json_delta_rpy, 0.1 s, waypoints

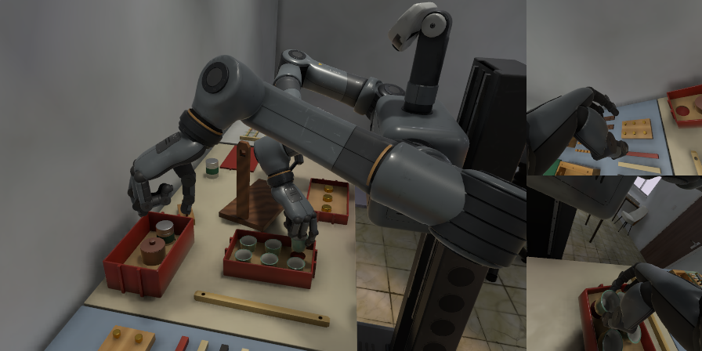R 282 130 77, 0 -1 -100, -73 68 -1, 21, tips 17 21 123, 26 73 125, 6 44 63, -14 43 56. L 480 420 305, 0 0 -100, -88 -48 0, 32, tips 16 -13 124, 26 -79 125, 6 -44 75, -13 -40 67. Base. Camera 234 895 636, 16 -87 -46, -98 -20 4

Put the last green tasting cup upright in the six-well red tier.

{"right": {"position": {"x": 0.3, "y": -0.3, "z": -5.7}, "rotation": {"roll": -0.1, "pitch": 0.1, "yaw": -0.5}, "grip": 0.07, "thumb": {"thumb_x": 1.7, "thumb_y": 10.2, "thumb_z": -1.9}, "index": {"index_x": -0.9, "index_y": -10.4, "index_z": -2.0}, "middle": {"middle_x": 0.0, "middle_y": -0.5, "middle_z": 0.6}, "ring": {"ring_x": 0.1, "ring_y": 0.0, "ring_z": -0.1}}, "left": {"position": {"x": -1.2, "y": 0.3, "z": 0.2}, "grip": 0.34, "thumb": {"thumb_x": -0.2, "thumb_y": -0.4, "thumb_z": 0.0}, "index": {"index_x": -0.4, "index_y": 0.0, "index_z": 0.0}, "middle": {"middle_x": 0.0, "middle_y": 0.4, "middle_z": -0.4}, "ring": {"ring_x": 0.0, "ring_y": 0.0, "ring_z": 0.1}}}
